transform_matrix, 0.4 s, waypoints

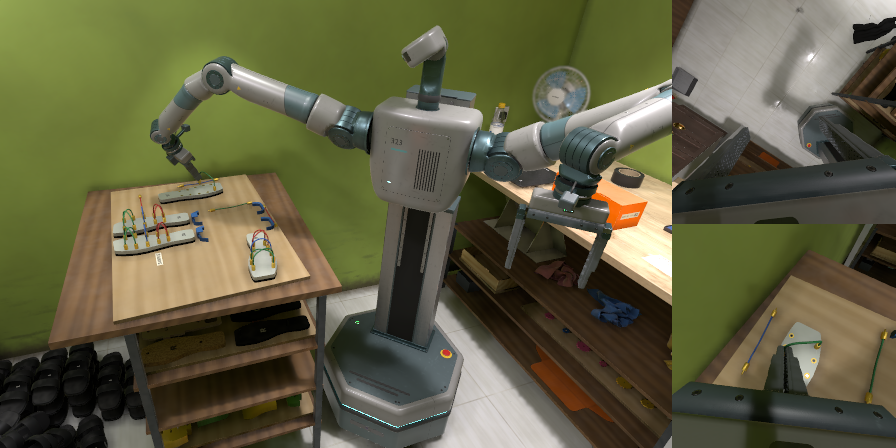R 74 -881 84, -51 6 -86, 29 95 -11, 3. L 472 380 319, 0 0 -100, 0 -100 0, 128. Base. Camera 1315 275 833, -79 -34 -51, -42 91 4
right matrix: -0.807 0.293 -0.513 0.074 0.306 0.950 0.062 -0.881 0.505 -0.106 -0.856 0.084; gripper: 0.003
left matrix: 1.000 0.001 -0.002 0.472 0.001 -1.000 0.000 0.380 -0.002 0.000 -1.000 0.319; gripper: 0.128
base: 0.000 0.000 0.000

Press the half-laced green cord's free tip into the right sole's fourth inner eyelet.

right matrix: -0.763 0.313 -0.566 0.061 0.266 0.950 0.166 -0.880 0.589 -0.024 -0.808 0.082; gripper: 0.000
left matrix: 1.000 0.001 -0.001 0.472 0.001 -1.000 0.001 0.380 -0.001 -0.001 -1.000 0.319
